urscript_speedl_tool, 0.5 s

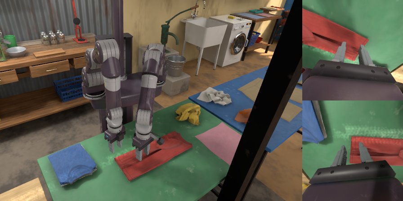R -132 809 790, 0 100 1, 64 0 77, 40. L 5 780 723, 1 100 0, -65 0 -76, 40. Base. Camera 1709, 3 55 84, 100 -6 0

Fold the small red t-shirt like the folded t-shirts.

speedl(in_tool([-0.005, 0.006, 0.036, 0.00, 0.00, 0.39]), a=5) # right
rq_move(146) # right
speedl(in_tool([-0.013, 0.118, 0.077, 0.00, -0.01, 0.38]), a=5) # left
rq_move(145) # left
set_base([0.000, 0.000, 0.000])
